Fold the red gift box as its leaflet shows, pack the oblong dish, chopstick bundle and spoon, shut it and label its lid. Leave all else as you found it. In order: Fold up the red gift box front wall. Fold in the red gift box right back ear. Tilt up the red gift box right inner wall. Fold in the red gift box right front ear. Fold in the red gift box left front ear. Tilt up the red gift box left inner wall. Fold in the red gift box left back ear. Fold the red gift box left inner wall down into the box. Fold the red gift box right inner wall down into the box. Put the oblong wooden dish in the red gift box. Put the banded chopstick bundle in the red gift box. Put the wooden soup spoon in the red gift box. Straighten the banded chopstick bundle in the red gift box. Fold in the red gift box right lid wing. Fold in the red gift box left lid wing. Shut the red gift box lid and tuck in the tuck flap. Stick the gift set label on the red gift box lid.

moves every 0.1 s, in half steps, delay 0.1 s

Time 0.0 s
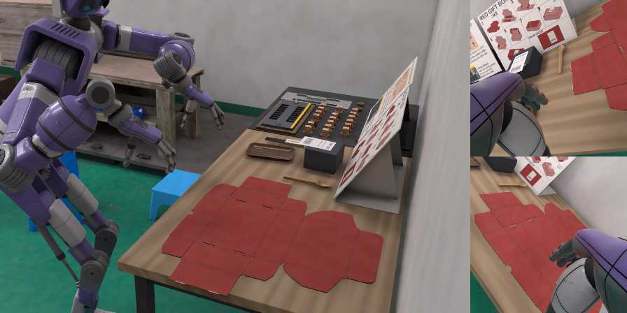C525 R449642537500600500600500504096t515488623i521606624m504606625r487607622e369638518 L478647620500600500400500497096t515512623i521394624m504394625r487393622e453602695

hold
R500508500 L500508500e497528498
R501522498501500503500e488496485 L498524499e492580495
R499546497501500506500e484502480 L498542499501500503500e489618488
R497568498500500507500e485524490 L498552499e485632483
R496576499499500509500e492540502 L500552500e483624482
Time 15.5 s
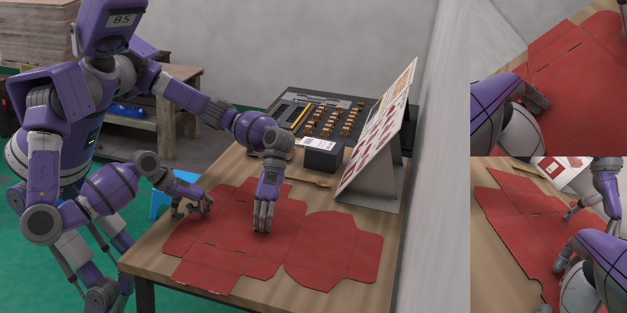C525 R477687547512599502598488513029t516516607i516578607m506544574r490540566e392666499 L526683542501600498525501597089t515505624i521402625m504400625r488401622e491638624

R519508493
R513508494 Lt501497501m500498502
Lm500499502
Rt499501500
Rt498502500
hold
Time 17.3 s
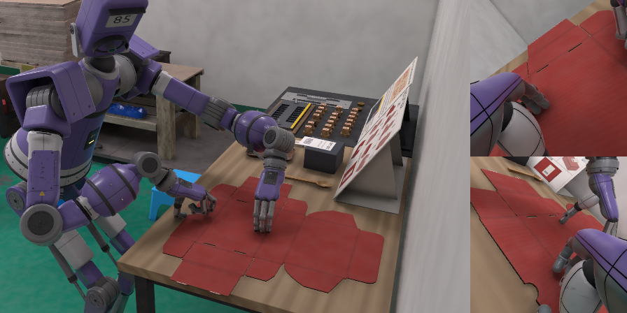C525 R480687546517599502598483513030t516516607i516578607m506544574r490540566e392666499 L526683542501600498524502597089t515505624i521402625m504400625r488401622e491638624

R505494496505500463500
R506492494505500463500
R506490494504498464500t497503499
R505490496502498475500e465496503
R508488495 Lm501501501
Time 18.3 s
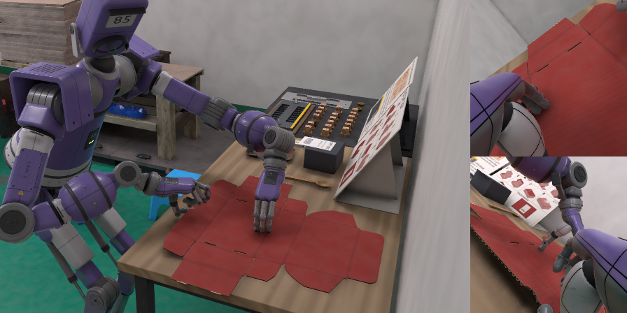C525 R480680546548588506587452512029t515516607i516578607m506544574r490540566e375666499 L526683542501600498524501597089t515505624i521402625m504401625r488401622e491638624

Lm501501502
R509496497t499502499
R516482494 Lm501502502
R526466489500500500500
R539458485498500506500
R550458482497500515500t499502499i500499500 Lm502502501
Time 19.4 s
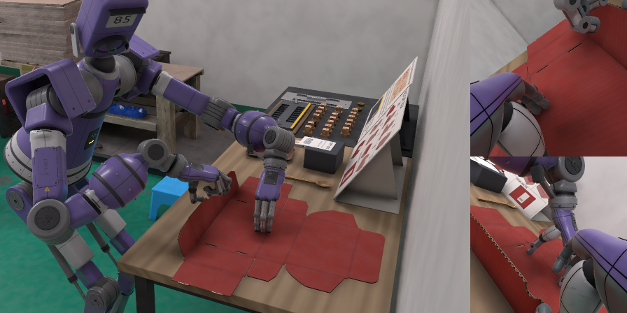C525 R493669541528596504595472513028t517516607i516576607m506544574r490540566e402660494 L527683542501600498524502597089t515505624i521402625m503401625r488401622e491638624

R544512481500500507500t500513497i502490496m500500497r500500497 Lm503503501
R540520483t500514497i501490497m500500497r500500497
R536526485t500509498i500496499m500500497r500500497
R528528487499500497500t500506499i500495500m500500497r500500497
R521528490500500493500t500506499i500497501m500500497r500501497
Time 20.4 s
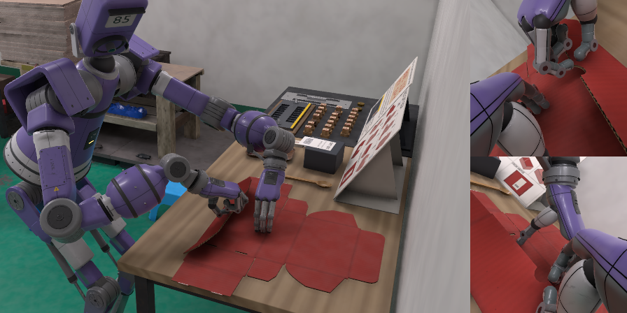C525 R505677535527596504595472514001t518535601i519559605m506543566r490540560e406661496 L526683542501600498524501597089t514505624i521402625m504401625r488401622e491638624

R504510498t499491507i499504501m500501504r500501503
R494504501498500506500t499491507m500501502
R488496504499500509500t499489507i499503500
R483490508499502509500t499489505
R476484511499500509500t499492502i500503499
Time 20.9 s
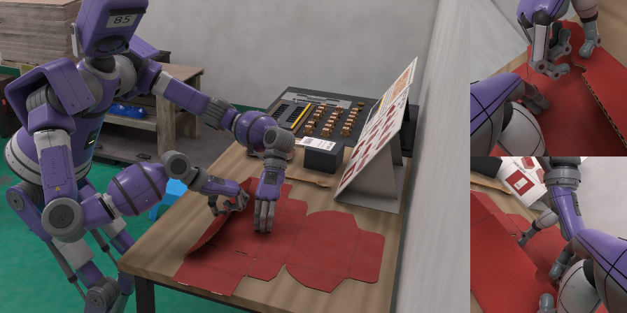C525 R504676536525597503596475514014t517526608i517567608m506543574r490540566e407661496 L527683542501600498524502597089t515505624i521402625m504401625r488401622e491638624

R467488514500500507500t499494500i500503499e495490490 Lt503495501
R461494515i500503500 Lm502504501
R455506518t499498498i500503500
R454512520
R471510512t500503498 Lt503494501
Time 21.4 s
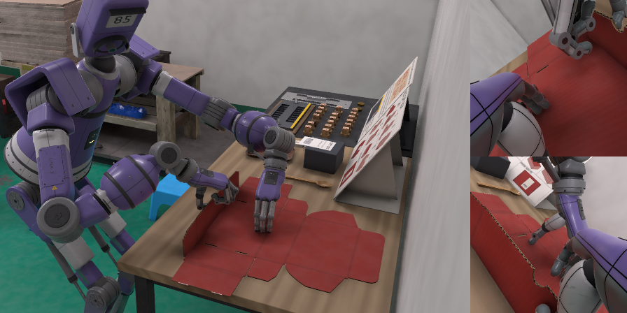C525 R496674539521598503597479513026t516516609i517571608m506543574r490540566e404660494 L527683542501600498524502597089t515505624i521402625m504401625r488401622e491638624

R491504503t500505499 Lt503494502
hold
Lm501505502
Lt503494501
R503496499
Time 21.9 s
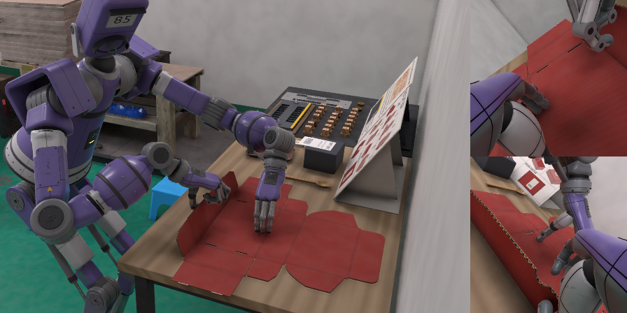C525 R491675541521598503597479513022t516520607i517572607m506543574r490540566e401661494 L527683542501600498524502597088t515505625i521402625m505401625r488401622e491638624

R507462497
R510430495500498500500
R519444481500492500500 Lm501505501
R527482465500484500500
R538500441500474500500
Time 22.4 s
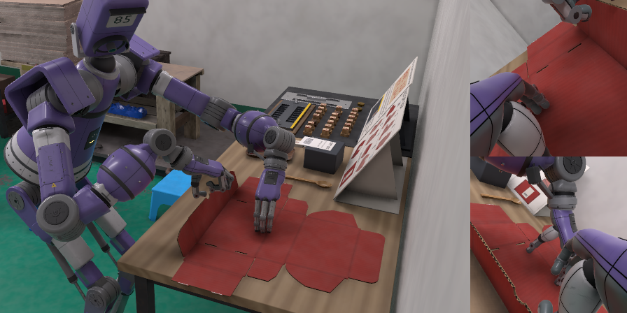C525 R493665539521598503596479517022t516520607i517572607m506543574r490540566e407657492 L527683542501600498524502597088t515505625i521402625m504401625r488401622e491638624

R545502427500466500500
R549502417500464500500
R551502414501464498500
R551506411501464498500 Lt503495500
R549512413500464500500
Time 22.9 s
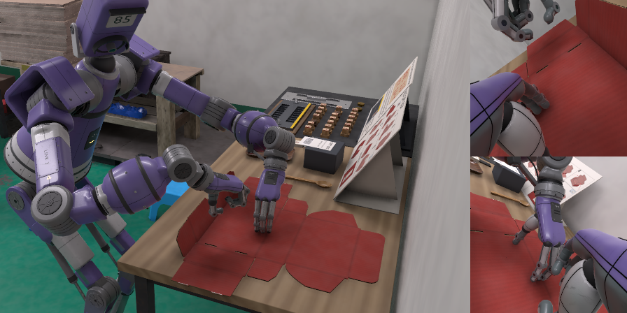C525 R505665519518598510586479546022t516521607i517572607m506543574r490540566e408648486 L527683542501600498524502597089t515505625i521402625m504401625r488401622e491638624

R551524411500462500500
R548532412500464500500
R543536418498472499500
R537534429497480501500t500499499i499502500 Lt503494502
R531534441
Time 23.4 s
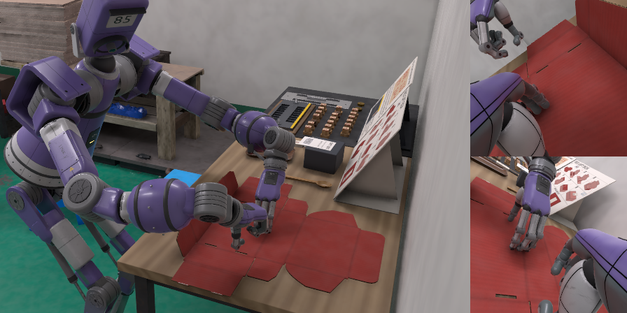C525 R517672497515598516568478570022t516521607i517572607m506543574r490540566e425641490 L527683542501600498524502597089t515506624i521402625m504401625r488401622e491638624

R528534449496502502500t500498500i499502500 Lm501505502
R524534456494518506500t500498500i500502500
R521532461490530508500
R516534468490532508500t500497500i500503500
R512534477493526507500
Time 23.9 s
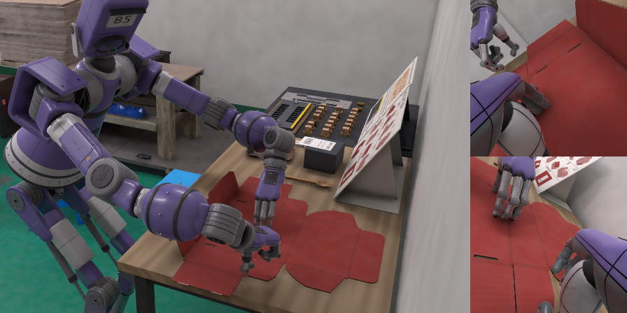C525 R523680485512599511576484562026t516518606i516576607m506543574r490540566e437633496 L526683542501600498524502597089t515505624i521402625m504401625r488401622e491638624

R509540489496518507500
R507542500 Lt503494501
R506530506
R505514510
R505508515
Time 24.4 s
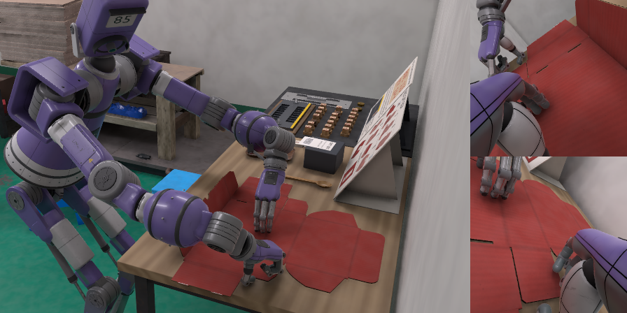C525 R525687483510599507583488554029t516516607i516578607m506543574r490540566e437636497 L526683542501600498524502597089t515505624i521402625m504401625r488401622e491638624

R506508516 Lm501505501
R505508510
Rt501500500
R505508508
Rt502501500
R505508508501500498500t503501500
R503504507508500488500
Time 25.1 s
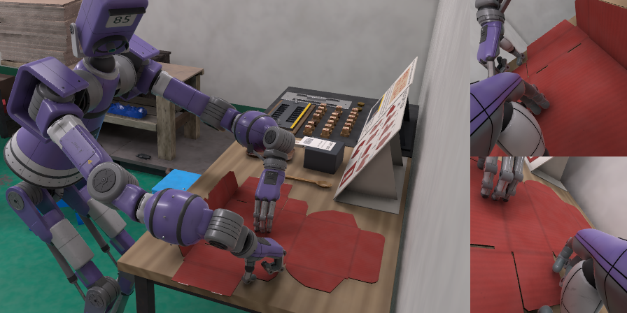C525 R525687485510599506583489554030t514515607i516578607m506543574r490540566e437637497 L526683542501600498524502597089t515505624i521402625m504401625r488401622e491638624

R504498505517500478500
R501492503521500471500t504502499
R501490503522500466500t504502499
R501488503517500473500
R504484505511500486500t504502499
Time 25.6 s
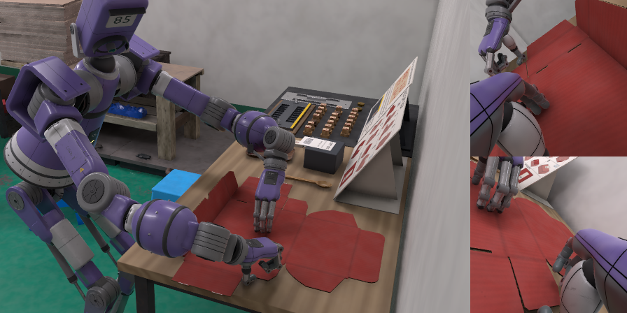C525 R525685485528594518579467552030t515515607i516578607m506543574r490540566e430643496 L526683542501600498524502597089t515506624i521402625m504402625r488401622e491638624

R506478509t504502499 Lt502493501
R506472513
R509464520500500500500t504503499 Lt502492502m501504502
R513462528499500502500t504502499
R517462540497500508500 Lm501503502
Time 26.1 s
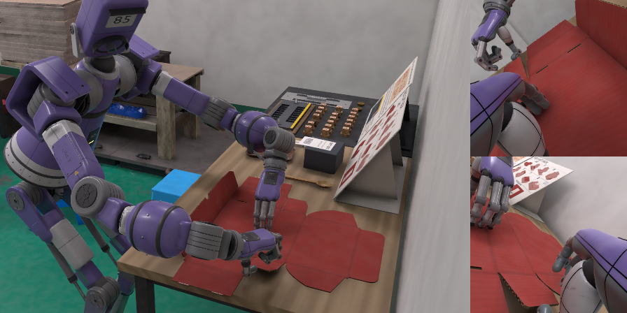C525 R526678486534592521577460550029t516516607i516578607m506543574r490540566e428644494 L526683542501600498524502597089t515506624i521402625m504402625r488401622e491638624

R521466549494500513500t503502499i500499500e509484497
R523476556489500517500t501501500e519480500
R522490555487500520500e527478506 Lt502493501
R520500554490498520500t499500501
R518506550491500513500t499504500i500495499m500500499r500500498
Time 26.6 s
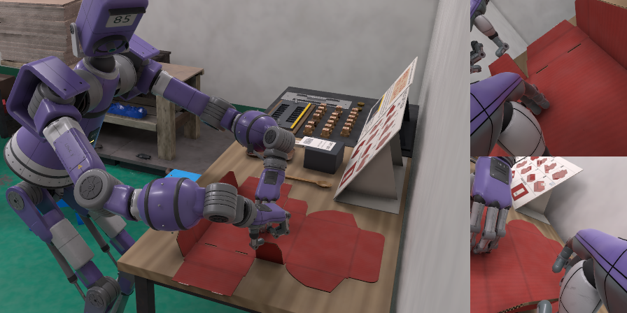C525 R529669496525596515580471553026t518519606i516577607m506543574r490540566e431639494 L526683542501600498524502597088t515505625i521402625m504401625r488401622e491638624

R513516542496500507500t500508499i501490498m500500497r500500497 Lt502494501
R513526539498500503500t500513497i502486496m500500497r500500497
R510532535t501512497i502488496m500500497r500500497
R510534533t501513496i502489496m500500497r500500497
R506530523501500498500t501508498i501494499m500500497r500500497
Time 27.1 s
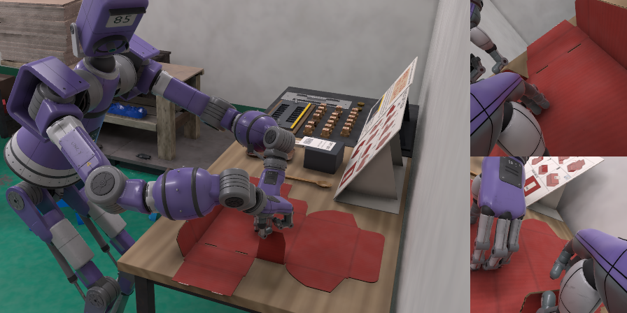C525 R533672509516598510582481554006t517532603i518563604m506543571r490540563e435640498 L526683542501600498524502597089t515505624i521402625m504401625r488401622e491638624

R504530519502500497500t501507499i501494500m500500497r500500497
R507534519t499488505i498507505m500500502r500500505
R510544525t499484506i498509505
R507536519t499484505m500500503r500500505 Lm501503501
R505518508t500490503m500500502
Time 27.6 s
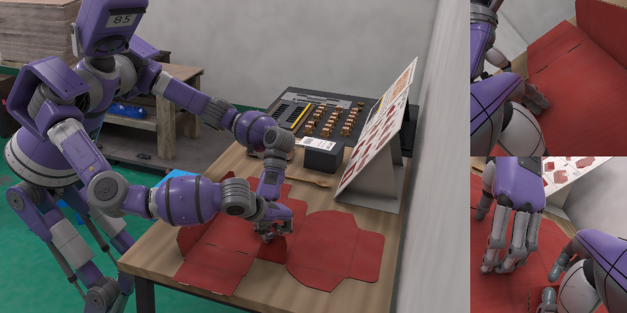C525 R534680514517598511582480554002t518534604i518560606m506543569r490540563e435645501 L526683542501600498524502597089t515505624i521402625m504402625r488401622e491638624

R499486487t500492501i500503500m500500504 Lt501494501
R494458470i500503500
R489450450t499495499i499504500
R484462437t499498499i499504500
R481486430t499501499i499504500
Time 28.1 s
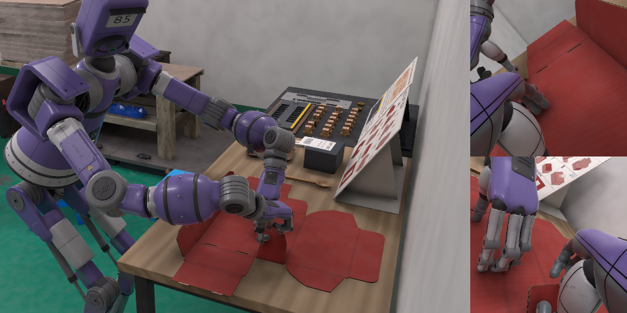C525 R533677512518598511582479554021t517519608i517568608m506543574r490540566e434642499 L526683542501600498524502597089t515505624i521402625m504402625r488401622e491638624

R482506429t500503499
R488512449t500503500i500502500
R494510477
Rt500501500
hold
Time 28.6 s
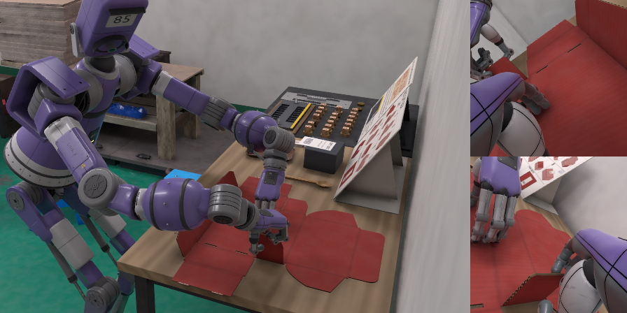C525 R529674497518598511582479554022t516521607i517573608m506543574r490540566e432640495 L526683542501600498524502597089t515505624i521402625m504401625r488401622e491638624

hold
R499496502501490503500
R494478506501474503500
R492462509500466500500
R487456508500462500500 Lm502503502
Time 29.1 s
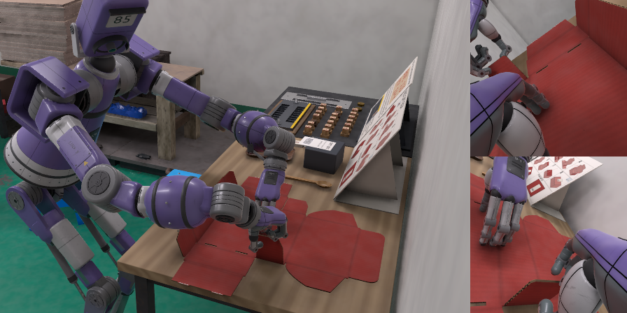C525 R527671497516598513575479563022t516521606i517573608m506543575r490540566e434637495 L526683542501600498524502597089t515505624i521402625m504402625r488401622e491638624

R476470504500466500500
R463488495502474501500
R440500475501480503500
R419504459499484502500e442512457
R411510449500484500500
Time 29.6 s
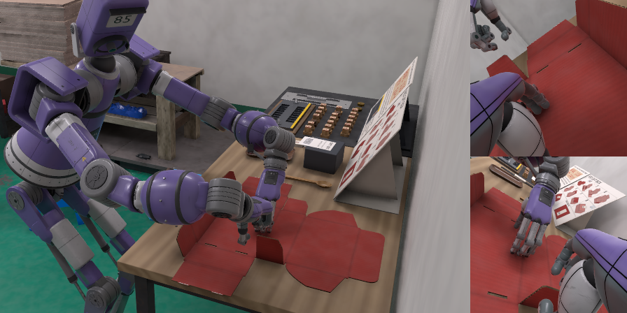C525 R518665496512598517557479579022t516521606i517573608m506543575r490540566e435633494 L527683542501600498524502597089t515505624i521402625m504401625r488401622e491638624

R412514445502484501500 Lm501503501
R419526440502482501500
R423542435501480503500t500499500i500501500
R438550445501484503500
R458546461499490502500t500499500
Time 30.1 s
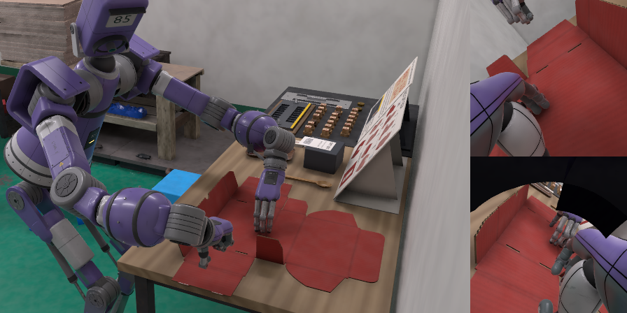C525 R493672480509598518543479588022t516521606i517573608m506543575r490540566e421635485 L526683542501600498524502597089t515505624i521402625m504401625r488401622e491638624

R475544476493496503500t500497500i500503500
R485542486488500507500t500498500i500501500
R493542493488500507500t499496501i499503500
R499544497492500505500 Lt500494501m501503502
R502538504t500498500
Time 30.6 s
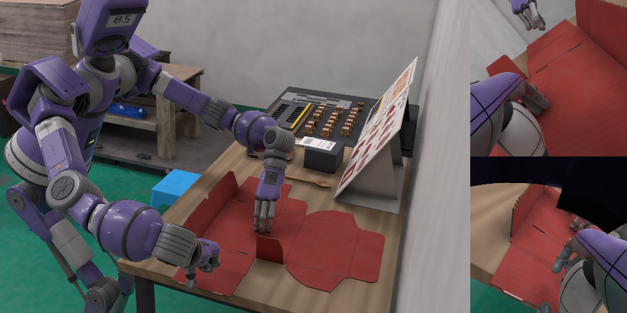C525 R488683475506599512541486590028t516517607i516576608m506543575r490540566e418637485 L526683542501600498524502597089t515505624i521402625m504401625r488401622e491638624

R506524509
R508512513
R509506515
R507502512
hold
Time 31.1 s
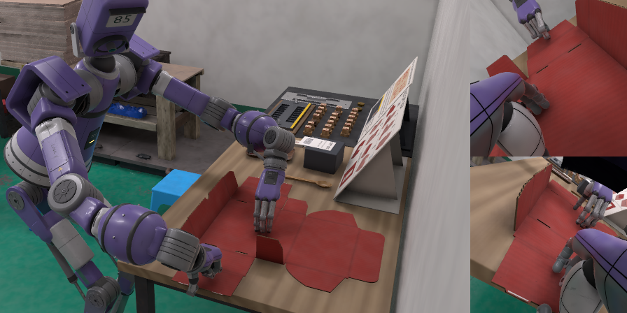C525 R489688478505599511541488590029t516516607i516577608m506543575r490540566e418640486 L526683542501600498524502597089t515505624i521402625m504401625r488401622e491638624

hold
R502496501513500494500
R502492501528500487500t500501500
R502490501534500484500
R503488499533500486500
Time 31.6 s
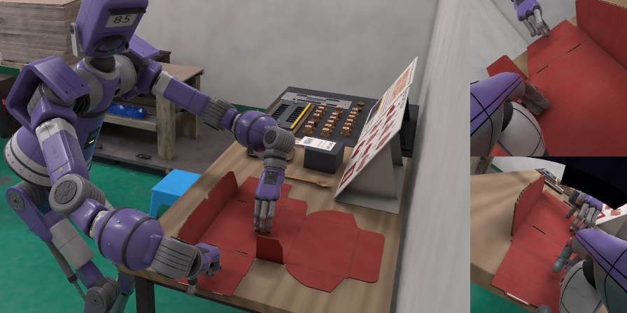C525 R489686479510597520541478589030t516515607i516577608m506543575r490540566e419640487 L526683542501600498524502597089t515505624i521402625m504402625r488401622e491638624

R503486499524498489500t500502499 Lm501502501
R503484502512498496500
R504478505t500502499 Lt500493501
R506470509t500503499
R509464515
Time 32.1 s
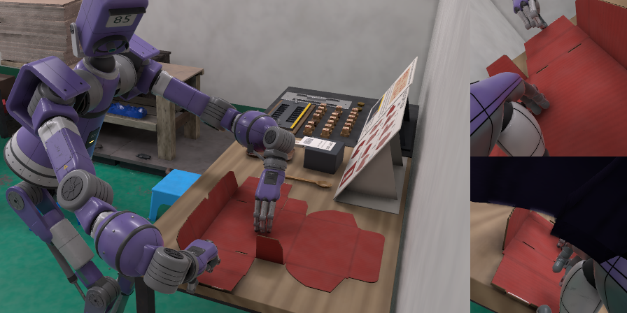C525 R489682479517592536538460583030t516515607i516577608m506543575r490540566e423637488 L526683542501600498524502597089t515506624i521402625m504402625r488401622e491638624

R512460522500500500500e474504488
R514460533493500503500t500502499
R517464544488500507500
R523472556483500508500 Lt501492502
R524482559479500510500 Lm501502502
